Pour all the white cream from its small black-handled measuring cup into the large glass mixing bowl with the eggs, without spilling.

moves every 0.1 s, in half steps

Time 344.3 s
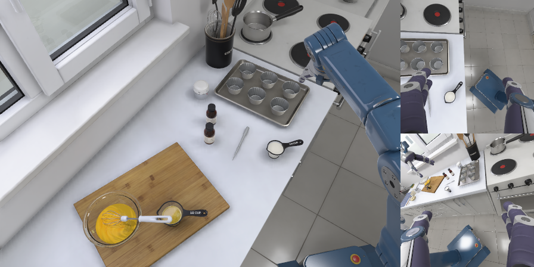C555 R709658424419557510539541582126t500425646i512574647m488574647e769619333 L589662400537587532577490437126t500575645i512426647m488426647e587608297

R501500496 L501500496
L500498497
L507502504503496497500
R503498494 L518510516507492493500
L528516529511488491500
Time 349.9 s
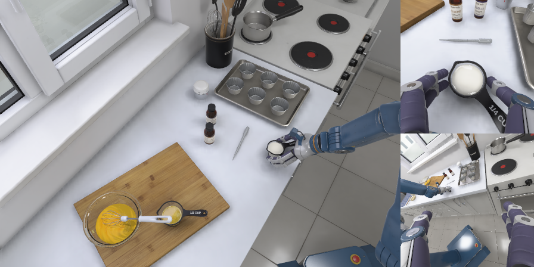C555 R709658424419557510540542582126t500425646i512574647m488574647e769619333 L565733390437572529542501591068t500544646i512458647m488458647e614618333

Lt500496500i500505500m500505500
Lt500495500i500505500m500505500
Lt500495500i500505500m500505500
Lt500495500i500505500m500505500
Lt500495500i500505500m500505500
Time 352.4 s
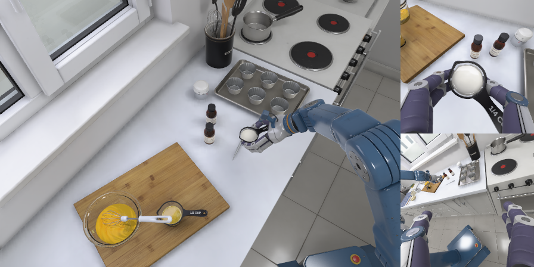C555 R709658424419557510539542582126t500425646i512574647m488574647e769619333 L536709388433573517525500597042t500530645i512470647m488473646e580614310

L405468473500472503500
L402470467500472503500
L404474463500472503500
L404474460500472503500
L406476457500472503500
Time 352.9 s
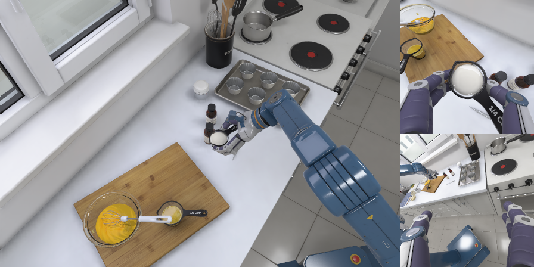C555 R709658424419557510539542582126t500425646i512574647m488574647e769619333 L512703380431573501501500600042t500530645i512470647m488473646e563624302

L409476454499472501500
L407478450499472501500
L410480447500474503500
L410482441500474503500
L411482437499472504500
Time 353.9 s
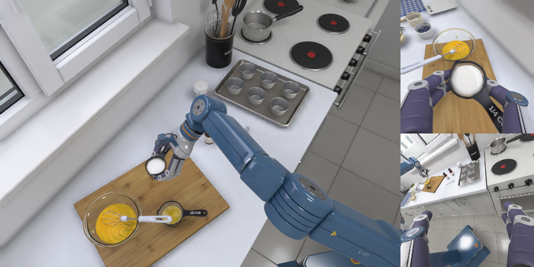C555 R709658424419557510539542582126t500425646i512574647m488574647e769619333 L466697352439573469456501590042t500530645i512470647m488473646e548641298

L428498425499476504500
L430502422500476503500
L435506423500476503500
L442510424497480503500
L452514431497486503500
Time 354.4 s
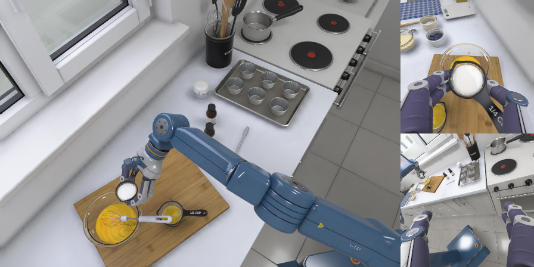C555 R709658424419557510540542582126t500425646i512574647m488574647e769619333 L448700335446573457439502579042t500530645i512470647m488473646e544651304

L465514443500492503500
L475514450500496503500
L487510461
L499506469
L506502479
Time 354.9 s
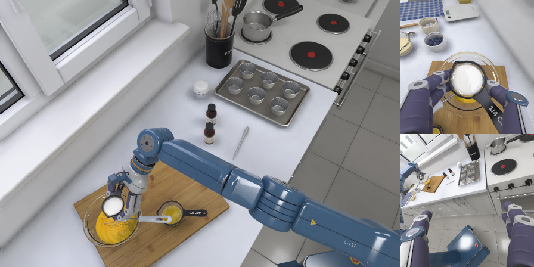C555 R709658424419557510540542582126t500425646i512574647m488574647e769619333 L441704327447572456437501578042t500530645i512470647m488473646e542658306

hold
hold
hold
L515498487500498500500
hold
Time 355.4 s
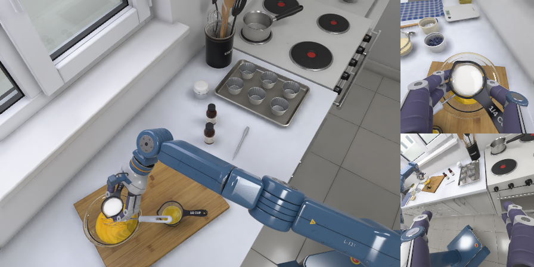C555 R709658424419557510540542582126t500425646i512574647m488574647e769619333 L440704327447572456437501578042t500530645i512470647m488473646e542659307

hold
hold
L515496487
hold
hold
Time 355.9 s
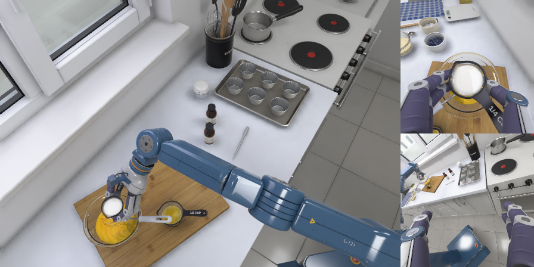C555 R709658424419557510540542582126t500425646i512574647m488574647e769619333 L440704327447572456437501578042t500530645i512470647m488473646e542659307

hold
hold
L515496487504502501500
L515494487508506500500
L518492487515508498500
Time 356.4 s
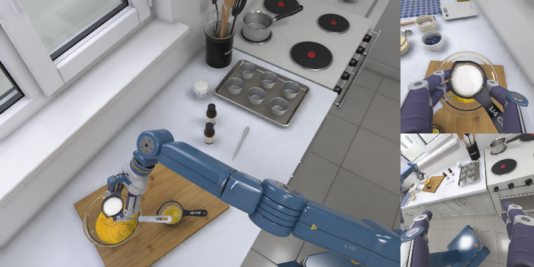C555 R709658424419557510539542582126t500425646i512574647m488574647e768619333 L441704327446574460439498579042t500530645i512470647m488473646e541657304

L519490488522508496500
L519488491527506498500
L517488491525502496500
L512492490525496496500
L509494490522492496500
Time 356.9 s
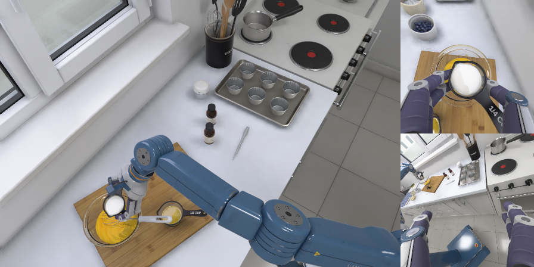C555 R709658424419557510539542582126t500425646i512574647m488574647e768619333 L442702328447582479440482578042t500530645i512470647m488473646e540655290

L507494490522488496500
L507496490523486499500
L507496490523482499500
L505496488523480499500
L504496490521478501500
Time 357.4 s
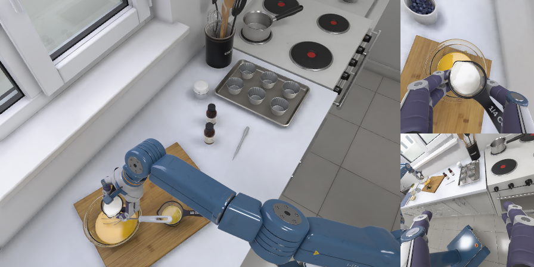C555 R709658424419557510540542582126t500425646i512574647m488574647e768619333 L440702328451586489429468563042t500530645i512470647m488473646e540655291

L504498490523476502500
L504498490521472503500
L505496488521470503500
L504494487521470503500
L504494487520470505500
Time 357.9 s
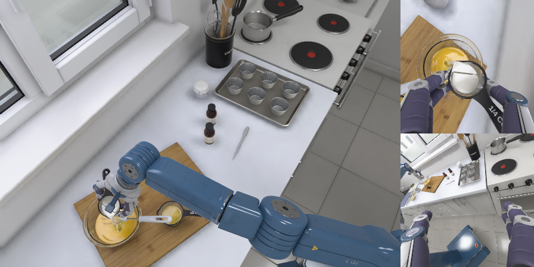C555 R709658424419557510540542582126t500425646i512574647m488574647e769619333 L438701328451587493418456536042t500530645i512470647m488473646e540656293

L504496487520468508500
L505496486519466509500
L505496483519466509500
L505496483517466511500
L506498484515468511500
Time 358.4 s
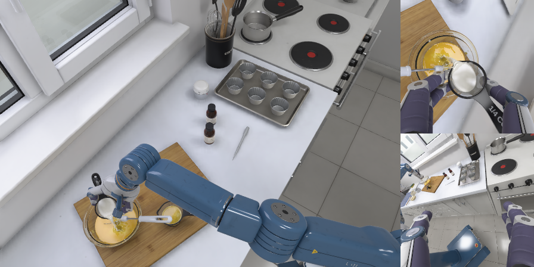C555 R709658424419557510540542582126t500425646i512574647m488574647e768619333 L435701327447584492415447505042t500530645i512470647m488473646e539657291

L506498484515468511500
L508496483516466512500
L506496481515466514500
L508496480512466514500
L508494480511466515500
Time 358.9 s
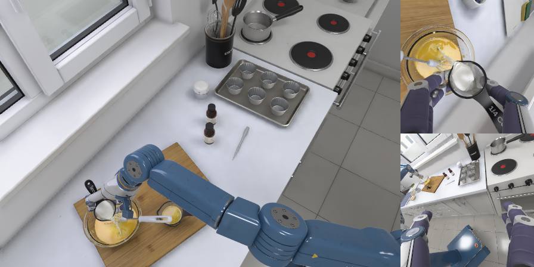C555 R709658424419557510540542582126t500425646i512574647m488574647e768619333 L433700325440579485426439471042t500530645i512470647m488473646e539657289

L509494481511466515500
L511494480512466517500
L511494480509466517500
L511494480508466518500
L512494481508468518500
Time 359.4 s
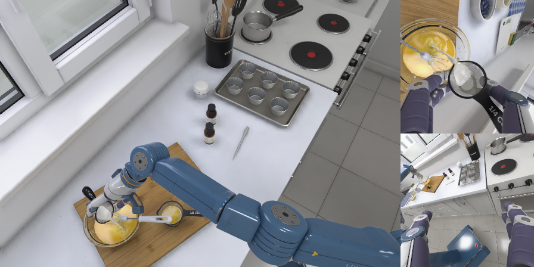C555 R709658424419557510540542582126t500425646i512574647m488574647e768619333 L433699323435571472449433446042t500530645i512470647m488473646e539657290

L513496480506468520500
L513496480505468518500
L513494480504468520500
L515494481504468522500
L516494482504466522500
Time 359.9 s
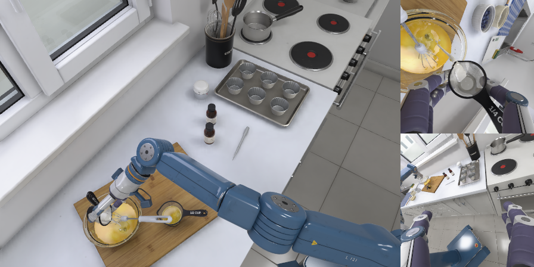C555 R709658424419557510540542582126t500425646i512574647m488574647e769619333 L433698321433560456480429433042t500530645i512470647m488473646e540657296

L516494482501468523500
L518492484500468524500
L519494485498470526500
L521494484498472526500
L522494485497476527500
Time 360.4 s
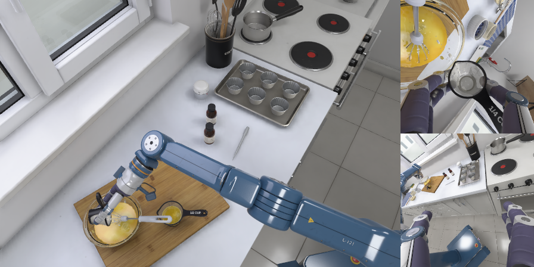C555 R709658424419557510540542582126t500425646i512574647m488574647e769619333 L435697319435545438515428432042t500530645i512470647m488473646e541661308

L522494485494478527500
L521494486495486520500
L519494488496492516500
hold
hold
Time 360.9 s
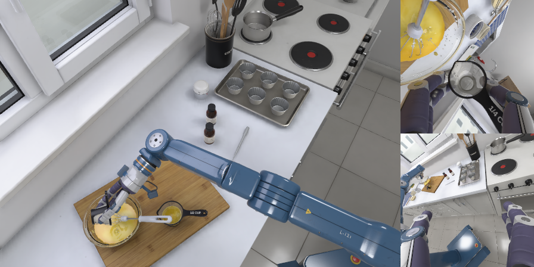C555 R709658424419557510540542582126t500425646i512574647m488574647e769619333 L436697320436534431531429437042t500530645i512470647m488473646e542665313

hold
hold
hold
hold
hold
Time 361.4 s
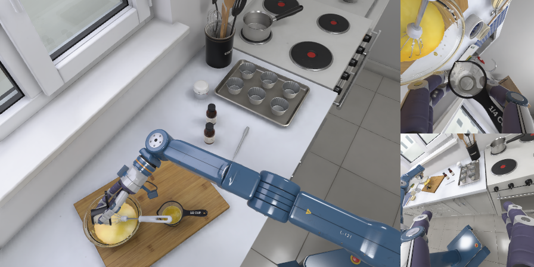C555 R709658424419557510540542582126t500425646i512574647m488574647e769619333 L436697320436534431531429437042t500530645i512470647m488473646e542665313

L518496484
hold
hold
hold
hold
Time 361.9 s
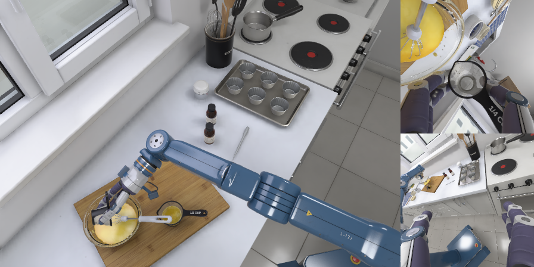C555 R709658424419557510540542582126t500425646i512574647m488574647e769619333 L436697319436534431531429436042t500530645i512470647m488473646e542664312

hold
hold
hold
hold
hold
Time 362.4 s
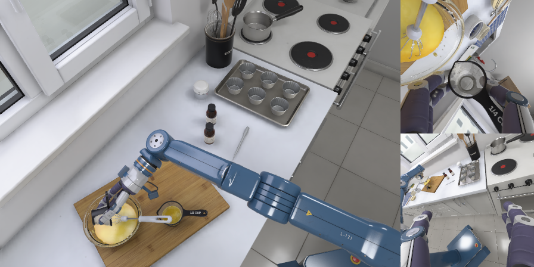C555 R709658424419557510540542582126t500425646i512574647m488574647e769619333 L436697319436534431531429436042t500530645i512470647m488473646e542664312

hold
hold
hold
L512494487500502497500
L511494488501506493500
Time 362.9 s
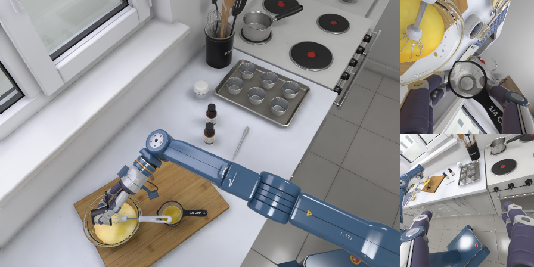C555 R709658424419557510540542582126t500425646i512574647m488574647e769619333 L436697320435535432529429436042t500530645i512470647m488473646e542664312

L511492488504512487500
L509492490505516483500
L509492490505520477500
L508492494502524474500
L510492498502528472500
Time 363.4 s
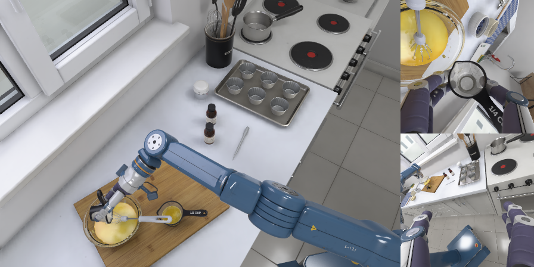C555 R709658424419557510539542582126t500425646i512574647m488574647e769619333 L435696322432549445503428431042t500530645i512470647m488473646e541657303

L511494500502528472500
L514494499500526473500
L516496501498526473500
L519496504496528475500
L520496505496528475500
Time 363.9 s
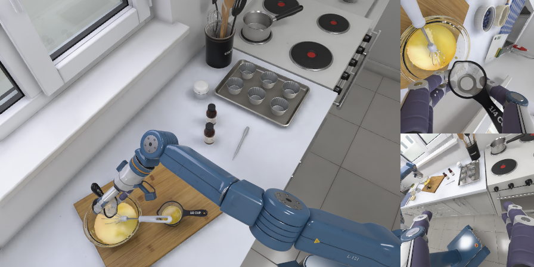C555 R709658424419557510539542582126t500425646i512574647m488574647e768619333 L437696326435565462468430436042t500530645i512470647m488473646e541654296

L521498506495528476500
L524498509493528478500
L527498512492528476500
L529498510491528478500
L532500513491530478500
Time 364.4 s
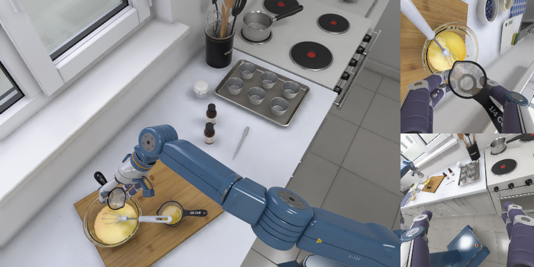C555 R709658424419557510540542582126t500425646i512574647m488574647e769619333 L441696332441576473439436453042t500530645i512470647m488473646e542652296

L536502514489530479500
L539502514488530481500
L542500514488530481500
L543500515487530482500
L545500517485530484500
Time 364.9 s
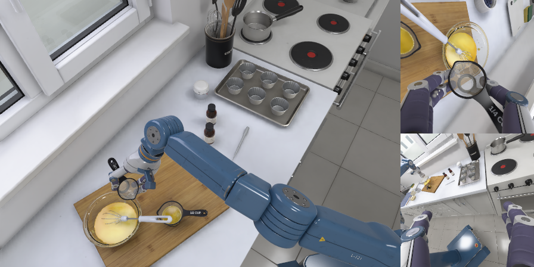C555 R709658424419557510540542582126t500425646i512574647m488574647e769619333 L449697340448583479419445481042t500530645i512470647m488473646e543650296

L549502518485530484500
L550502519485530484500
L553502519484532485500
L555502520484532488500
L556502519483532489500
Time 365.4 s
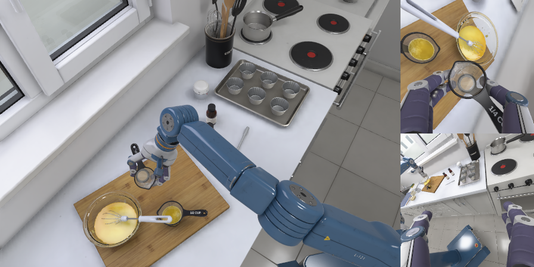C555 R709658424419557510540542582126t500425646i512574647m488574647e768619333 L461698349453586481412455513042t500530645i512470647m488473646e545646296

L557502520483532489500
L559502522484530491500
L560502523483530492500
L562502522481532494500
L565502521483534495500
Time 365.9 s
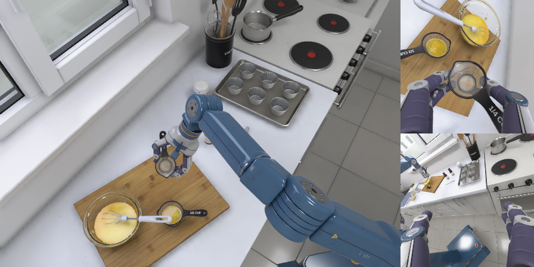C555 R709658424419557510540542582126t500425646i512574647m488574647e768619333 L476699358453586480418465545042t500530645i512470647m488473646e548641297

L565502521484532496500
L569502523484532496500
L569504523483532498500
L570504524483534498500
L570504524484534499500
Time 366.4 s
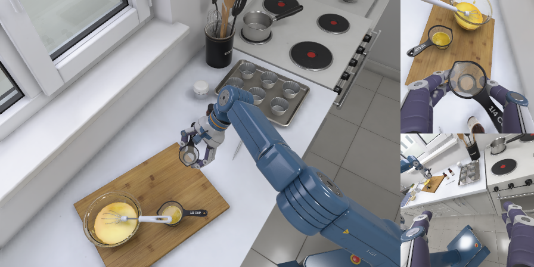C555 R709658424419557510540542582126t500425646i512574647m488574647e768619333 L493700367448584483436475573042t500530645i512470647m488473646e552634298

L570504524484534499500
L573504524486534501500
L573504524487532502500
L573506524486534503500
L573506524487534505500
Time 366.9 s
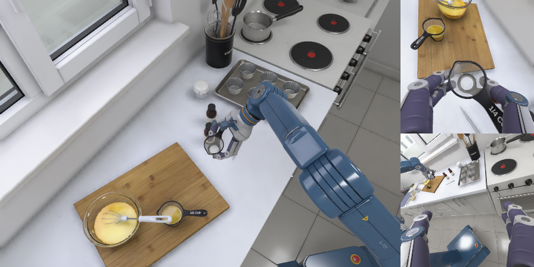C555 R709658424419557510540542582126t500425646i512574647m488574647e769619333 L512702376441580489463485592042t500530645i512470647m488473646e561626302

L574508522489534503500
L576508521490534505500
L576510521490534505500
L576512521490536505500
L574514520492534506500
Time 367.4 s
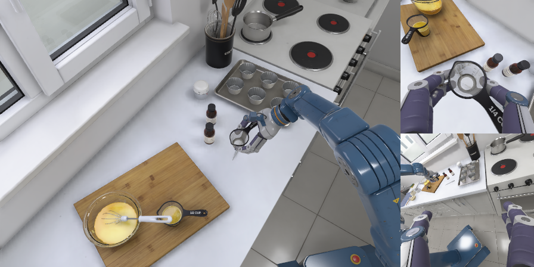C555 R709658424419557510540542582126t500425646i512574647m488574647e769619333 L532705384435576501494493600042t500530645i512470647m488473646e576617309

L576518518495536506500
L576520515495536506500
L574524514495536506500
L573532513496536504500
L574540511499536504500
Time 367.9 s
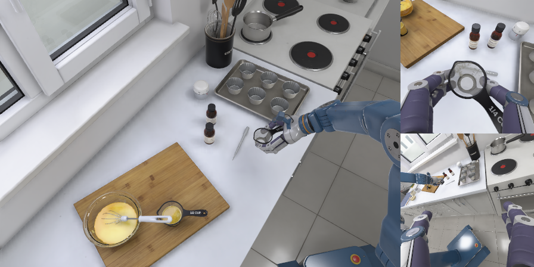C555 R709658424419557510540542582126t500425646i512574647m488574647e768619333 L552713389434572519526500596042t500530645i512470647m488473646e596611316

L570552507500532503500
L564566502500528500500
L548574501500518500500
L531574499
L515558498
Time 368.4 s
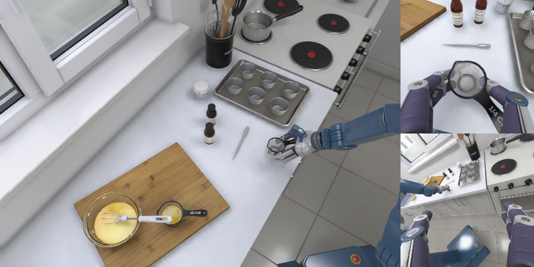C555 R709658424419557510540542582126t500425646i512574647m488574647e768619333 L565730390436571529542501591042t500530645i512470647m488473646e614616330

L506540497
L501518496
hold
hold
hold
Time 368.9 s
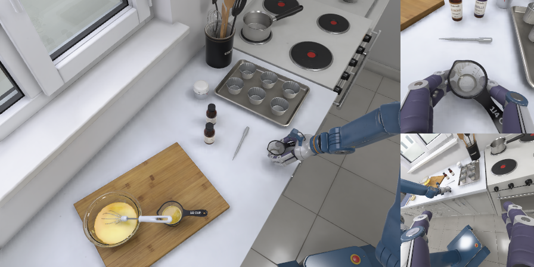C555 R709658424419557510539542582126t500425646i512574647m488574647e769619333 L565734390436572529542501591041t500530645i512471646m488473646e615619334

L500502497
hold
hold
hold
hold
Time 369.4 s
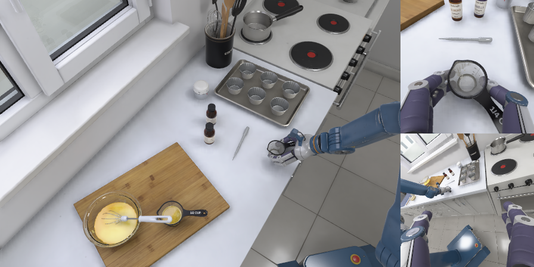C555 R709658424419557510539542582126t500425646i512574647m488574647e769619333 L565734390436572529542501591041t500530645i512471646m488473646e615619334

hold
hold
hold
hold
hold
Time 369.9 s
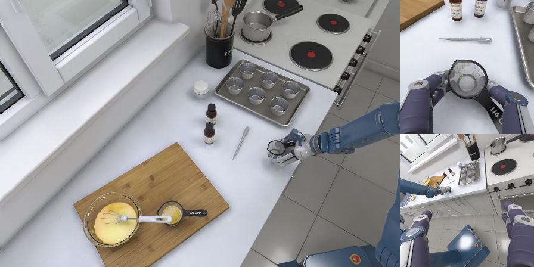C555 R709658424419557510539542582126t500425646i512574647m488574647e769619333 L565734390436572529542500591041t500530645i512471646m488473646e615619334

hold
hold
hold
Lt500492498i500507499m500506499
Lt500497500i500502500m500502500
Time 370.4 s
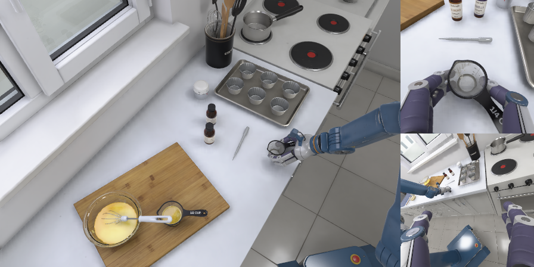C555 R709658424419557510539542582126t500425646i512574647m488574647e768619333 L565734390436572529542500591041t500530645i512471647m488473646e615619334

Lt500501500i500499500m500499500
Lt500503500i500497500m500497500
Lt500505500i500495500m500495500
Lt500516500i500484500m500483500
Lt500516500i500484500m500482500
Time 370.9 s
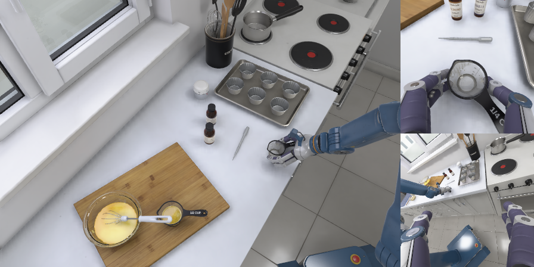C555 R709658424419557510540542582126t500425646i512574647m488574647e768619333 L565734390437572529542501591063t500541646i512460647m488462647e615619334

hold
hold
hold
L501496496
L503488494
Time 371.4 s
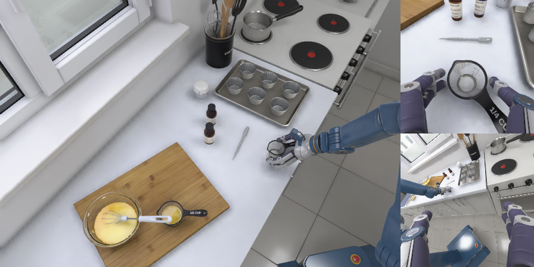C555 R709658424419557510540542582126t500425646i512574647m488574647e769619333 L565733390437572529542500591079t500549645i512452647m488453646e615618334

L505476494
L507456493
L507434493500500497500
L503414494495500490500
L500402497492500482500
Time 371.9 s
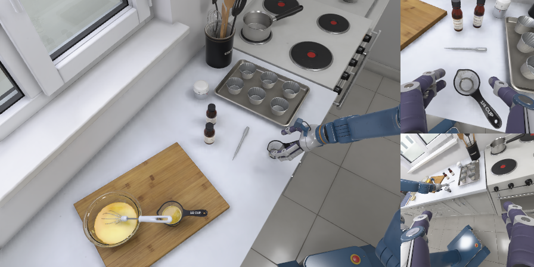C555 R709658424419557510539542582126t500425646i512574647m488574647e768619333 L566718390440575527542500591079t500549645i512452647m488453646e617611322

L496410499491500481500
L493426499492500485500
L494448500495500490500
L497466500
L499482499
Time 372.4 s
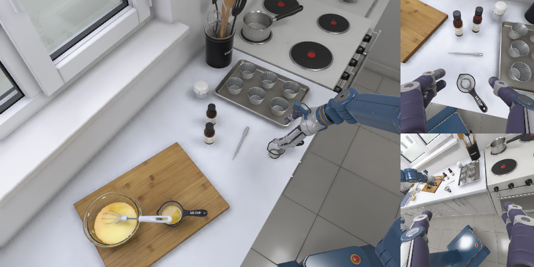C555 R709658424419557510539542582126t500425646i512574647m488574647e769619333 L565703391448582524542500591079t500549645i512452647m488453646e609605308

L498492496
hold
hold
hold
hold
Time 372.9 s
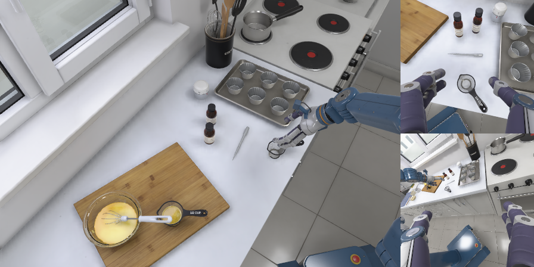C555 R709658424419557510540542582126t500425646i512574647m488574647e769619333 L565703390448582524542500591079t500549645i512452647m488453646e609605307

L500498497
L497498497
hold
hold
hold
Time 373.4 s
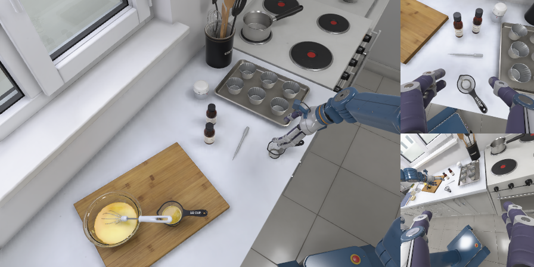C555 R709658424419557510540542582126t500425646i512574647m488574647e769619333 L565703391448582524542500591079t500549645i512452647m488453646e608605307

hold
hold
hold
hold
hold
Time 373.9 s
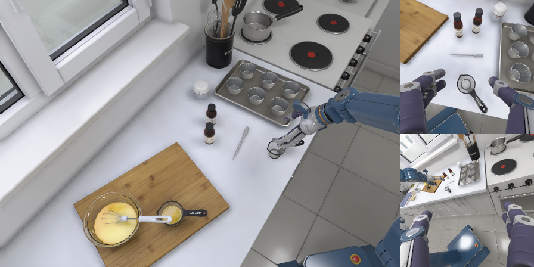C555 R709658424419557510540542582126t500425646i512574647m488574647e769619333 L565703391448582524542500591079t500549645i512452647m488453646e608605307

hold
hold
hold
hold
hold
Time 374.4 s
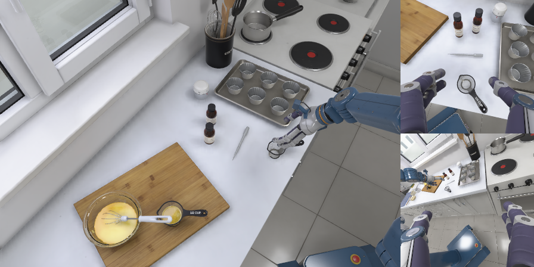C555 R709658424419557510540542582126t500425646i512574647m488574647e769619333 L565703391448582524542500591079t500549645i512452647m488453646e608605307

hold
hold
hold
hold
hold
